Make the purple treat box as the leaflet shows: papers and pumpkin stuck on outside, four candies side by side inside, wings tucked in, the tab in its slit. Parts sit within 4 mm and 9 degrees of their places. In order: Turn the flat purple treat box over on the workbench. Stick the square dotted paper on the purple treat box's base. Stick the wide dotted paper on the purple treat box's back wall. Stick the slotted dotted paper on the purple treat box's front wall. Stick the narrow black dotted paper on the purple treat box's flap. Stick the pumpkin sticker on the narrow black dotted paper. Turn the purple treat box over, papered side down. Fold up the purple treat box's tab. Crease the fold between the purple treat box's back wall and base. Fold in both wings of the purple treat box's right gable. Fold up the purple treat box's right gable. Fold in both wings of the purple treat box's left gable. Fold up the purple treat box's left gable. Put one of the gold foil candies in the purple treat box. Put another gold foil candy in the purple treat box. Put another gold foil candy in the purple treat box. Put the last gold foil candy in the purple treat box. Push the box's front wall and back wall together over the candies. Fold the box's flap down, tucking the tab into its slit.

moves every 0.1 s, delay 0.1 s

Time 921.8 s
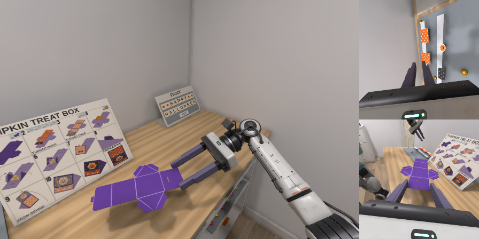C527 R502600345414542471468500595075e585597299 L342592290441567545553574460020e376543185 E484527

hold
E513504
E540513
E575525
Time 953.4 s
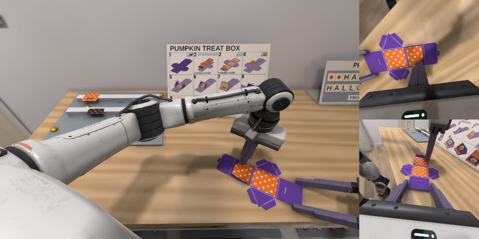C543 R590626303427553543551500586075e606599207 L559626330500600500414500552000e485570322 E531543

hold
hold
hold
hold
hold
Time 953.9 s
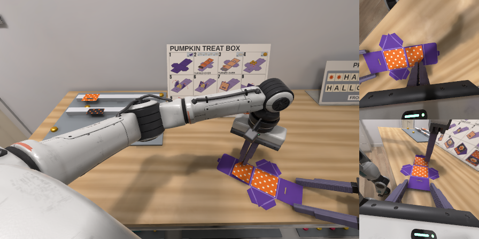C543 R590626303427553543551500586075e606599207 L559626330500600500414500552011e485570322 E531543

L499500501
L495501503
L492501504
L492502505
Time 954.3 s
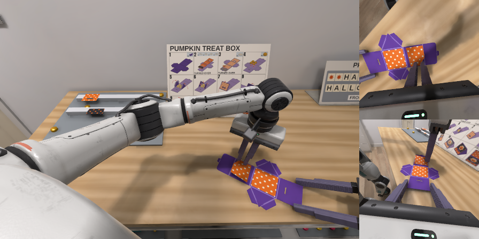C543 R590626303427553543551500586075e606599207 L558626331500600500414500552011e484570322 E531543

L494501504e494498504
hold
L503500494
L510501482
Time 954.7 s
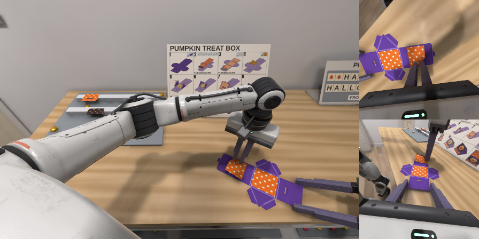C543 R590626303427553543551500586075e606599207 L556626332500600500414500552011e482570323 E531543

L511503480
L506507488
L502508495
L500507498
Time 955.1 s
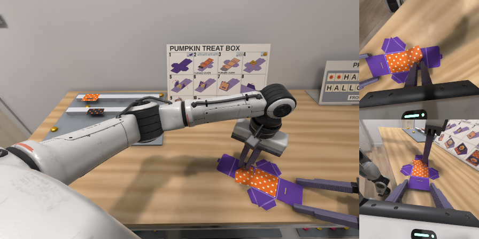C543 R590626303427553543551500586075e606599208 L559627326500600501414500552011e485571321 E531543

L498504495
L494500488
L492500485
L494504486
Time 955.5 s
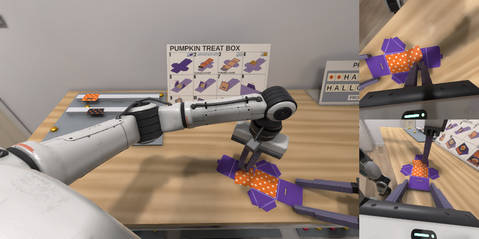C543 R590626302426553541549501587075e606599208 L558627324500600502414499551011e484572321 E531543

L496507489
hold
hold
hold
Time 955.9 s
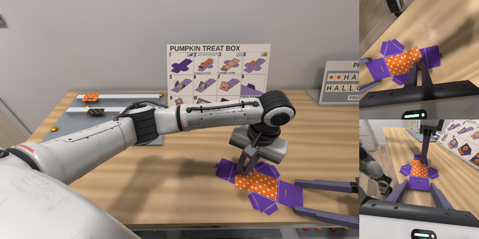C543 R590626302425553540547501588075e607598209 L557628322501600503414499551012e483574322 E531543

hold
L500503496
L500501498
L501499500
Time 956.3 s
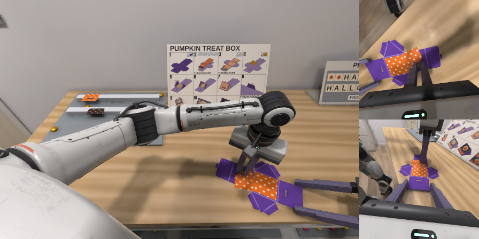C543 R590626302425553540547501588075e607598209 L556628322500600502414499551012e483573322 E531543

L501498501
L501498499
hold
hold
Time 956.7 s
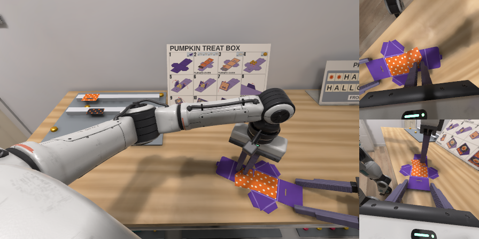C543 R590626303426553541549501587075e606599208 L557627323500600501414499551011e483573322 E531543

hold
hold
L501500501499495500500
L502500503499490500500
L502500505499489500500
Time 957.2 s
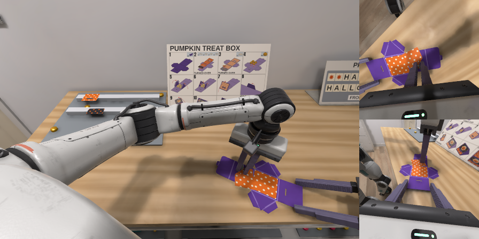C543 R590626303426553541549501587075e606599208 L557627323500600501413499549011e483573322 E531543

L502500506499488500500
L502500507500488500500
L502500506500489500500
hold
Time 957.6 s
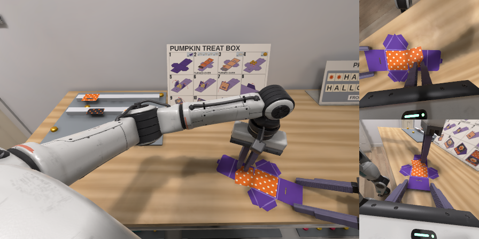C543 R590626303427553544551500586075e606599207 L558627325499600500406500533011e484573321 E531543

L500500501500498499500
hold
hold
hold
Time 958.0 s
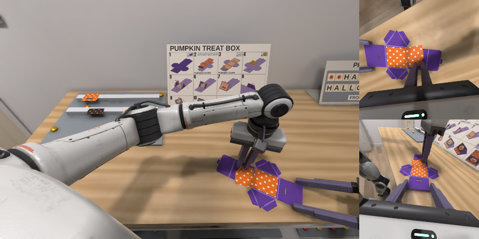C543 R590626303427553543551500586075e606599207 L558627326500600500404500527011e484573321 E531543

L499500500500499500489
L498501500500498500500
hold
hold
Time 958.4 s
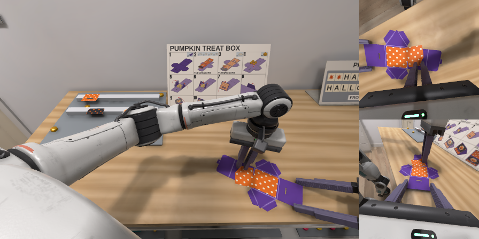C543 R590626303427553543551500586075e606599207 L557627326500600500403500526011e484574321 E531543

hold
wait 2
L500499500501500500500
L500499499505500499500
L500499499509500498500
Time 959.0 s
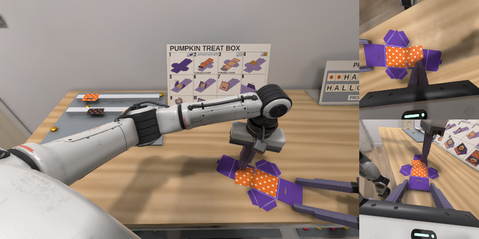C543 R590626303427553543551500586075e606599207 L557627326500600500403500525000e484574321 E531543

L500498499511500497500e493500503
L500497499512500497500
L500497500508500498500
L500497500
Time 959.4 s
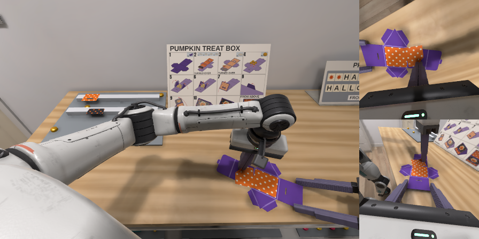C543 R590626303427553543551500586075e606599207 L557626326504599517403500525000e481574322 E531543

L500497500
hold
hold
hold
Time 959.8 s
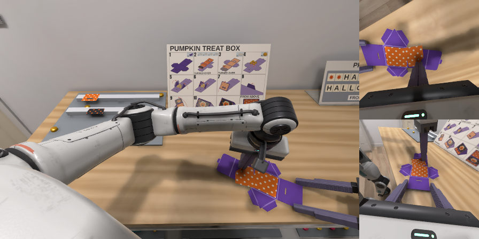C543 R590626303427553543551500586075e606599207 L557625326505598519403500525000e481574322 E531543

hold
L500500500500502500500
L501500500500504500500
L501500500500505500500
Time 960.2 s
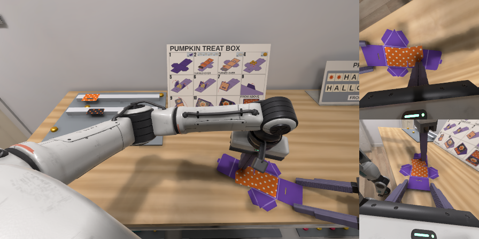C543 R590626303427553543551500586075e606599207 L557625326505598519404500527000e481574322 E531543

L501500500500505500500
L501501500500505500500
L501502500500505500500
R499500500501498499500
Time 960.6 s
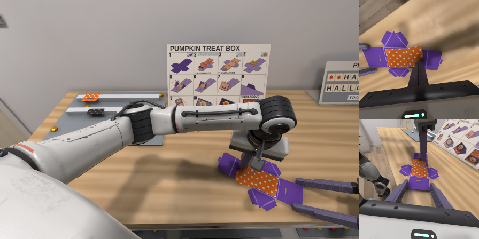C543 R590626303428553544553501585075e606599207 L558625326507598519406500533000e480574323 E531543

hold
hold
hold
hold
L499504500494500501500
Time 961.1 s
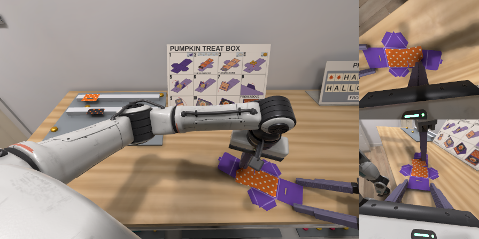C543 R590626303428553544552500585075e606599207 L558625326507598519406500533000e480574323 E531543

L499506500488497500500
L498507500486496500500
L498506500487496499500
L499504500488497494500
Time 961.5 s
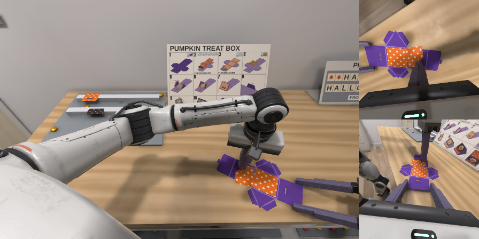C543 R590626303427553544551500586075e606599207 L557627326507600502404506527000e479575322 E531543

L499503500488498489500
L499502500488499488500
L500501500488499490500
L500500500488498492500
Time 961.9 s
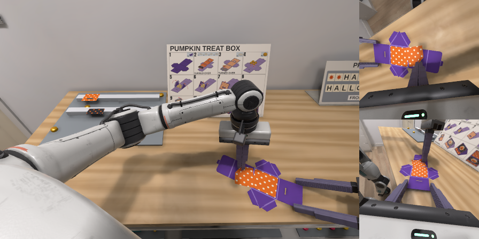C543 R590626303427553543551500586075e606599208 L557627326522596485406525523000e470580323 E531543

L500499500489497495500
L500499501493497498500
hold
hold
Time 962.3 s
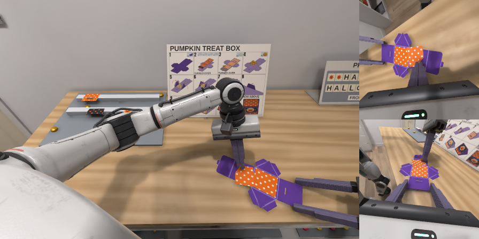C543 R590626303427553542550500586075e606599208 L557627326528592472408534519000e468581323 E531543

hold
hold
L501502501506497496500
L501502501512497491500
L500501501513497487500
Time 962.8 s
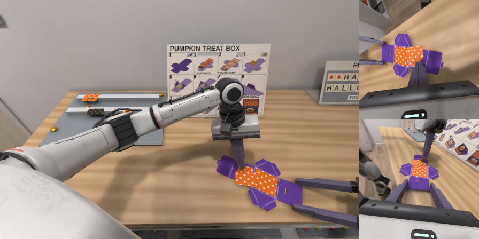C543 R590626303427553543550500586075e606599208 L557627326530592476408535520000e466582322 E531543

L500500500510498485500e464512495
L499499499507499483500
L499498499504501482500
R500500500500500500500 L499499499501502482500
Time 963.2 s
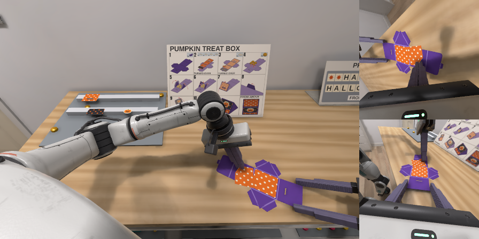C543 R590626303427553543551500586075e606599207 L557627326553584493419553525000e447589319 E531543

L499499499498502482500
L499499499497503482500
L498500499496503483500
L498500499497502490500
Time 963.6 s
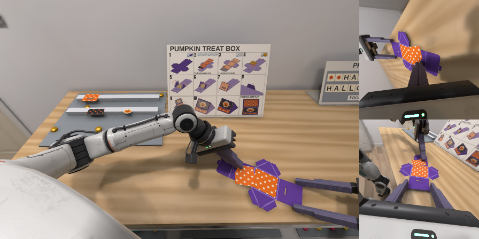C543 R590626303427553543551500586075e606599207 L556626326572568490435572526000e436593313 E531543

L499501499499502497500
hold
hold
hold
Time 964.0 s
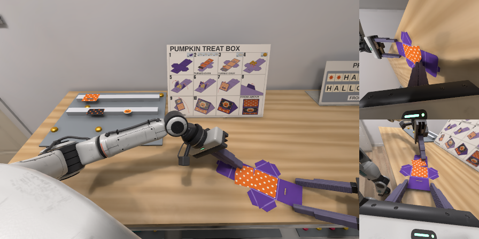C543 R590626303427553543551500586075e606599207 L556626326578561487443579525000e432595311 E531543

R501500501500501500500
hold
hold
L499501499
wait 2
L499502499494500503500
L499502499488500506500
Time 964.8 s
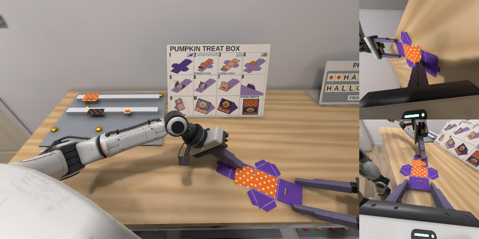C543 R590626303427553543550500586075e606599208 L556626326578561487443578524000e433595311 E531543

L500502499486500508500
L500501499486501508500
L500500499486501508500
L499500499486501508500
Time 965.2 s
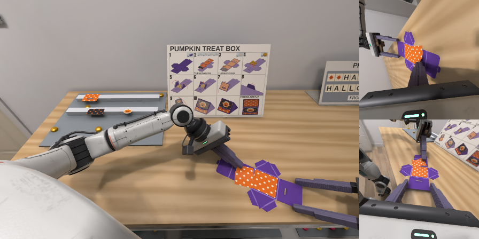C543 R590626303427553543550500586075e606599208 L556626326572565476436576510000e439593314 E531543

L499500499486501508500
L499501499486501508500
L499501499487501508500
L499500499488501507500
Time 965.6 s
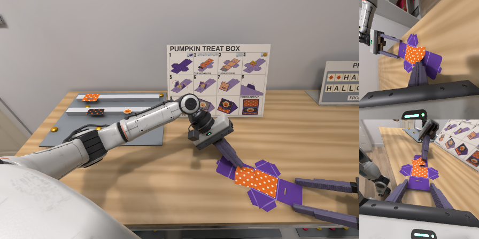C543 R590626303427553543550500586075e606599208 L556626326564566461427569496000e447590318 E531543

L500500499492501505500
L500501500
L500501500
hold
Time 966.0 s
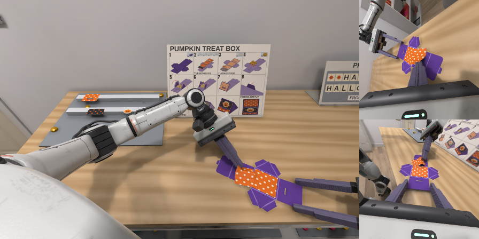C543 R590626303427553543550500586075e606599208 L556626326559565452423562489000e452589319 E531543

hold
L500501501499500500500
L500501502498500501500
L500501503497500501500
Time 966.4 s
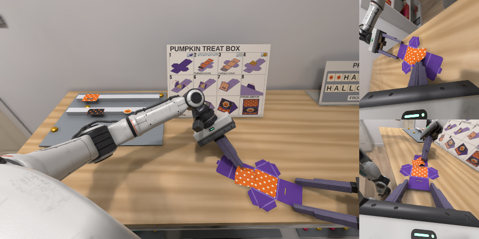C543 R590626303427553543550500586075e606599208 L556626326559565452423563489000e452589319 E531543

L500501503
L500500503499499500500
hold
hold
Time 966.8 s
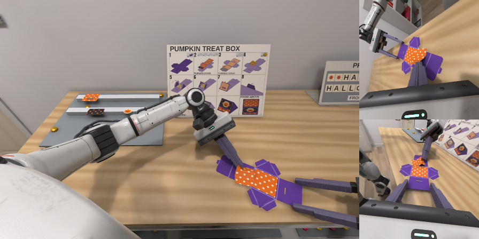C543 R590626304427553543551500586075e606599208 L556626326559563450422562488000e454589320 E531543

L499501502
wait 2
L499500502496500503500
L499500503493501505500
L500500503492502506500
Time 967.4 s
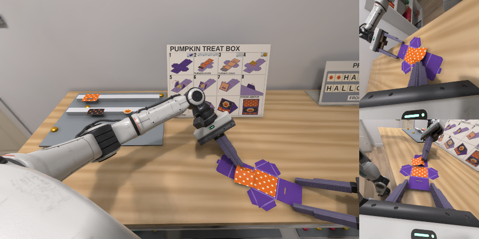C543 R590626304427553543551500586075e606599208 L556626326557563447421559485000e455588320 E531543

L500501502492502506500
L501501502492502506500
L501501501493502505500
L500501501496501503500
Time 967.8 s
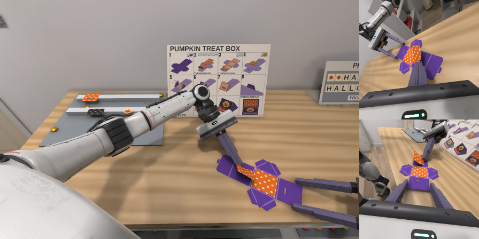C543 R590626304427553544552500586075e606599207 L556626327549559436415550481000e466583322 E531543

hold
hold
hold
hold
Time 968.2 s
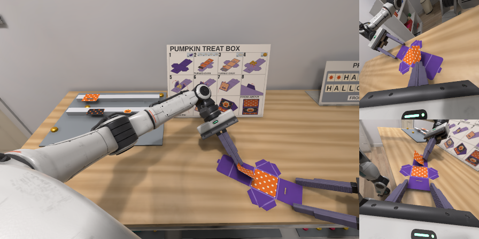C543 R590626304427553544552500586075e606599207 L556626327549559435415549480000e466583322 E531543

L501491501
L501482501502500500500
L503482501505502497500
L503490500509504494500
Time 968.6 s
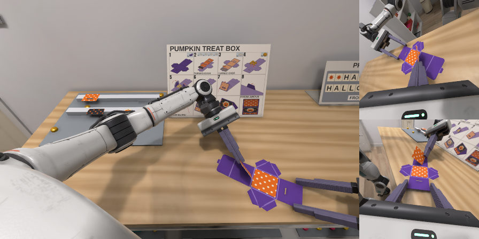C543 R590626303427553544551500586075e606599207 L557620327549560437415551483000e465582323 E531543

L503494501512504493500
L503495501513505492500
L504496501514506492500
L504497501514505492500
